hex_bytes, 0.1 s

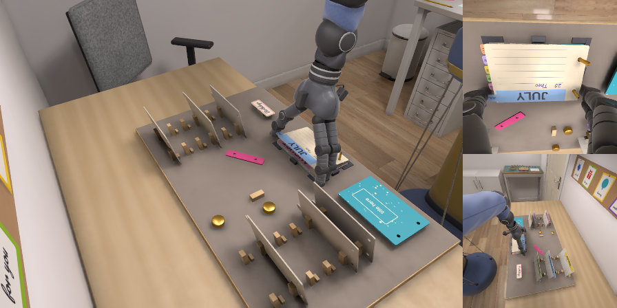R 138 531 590, -19 97 -17, 47 -7 -88, 152, tips 0 -101 170, 15 77 180, -15 94 176. Base. Camera 571, -2 67 75, 100 3 0

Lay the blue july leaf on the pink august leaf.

8008008008008008000008007F07FD80081A7FF80080D7F3800800800
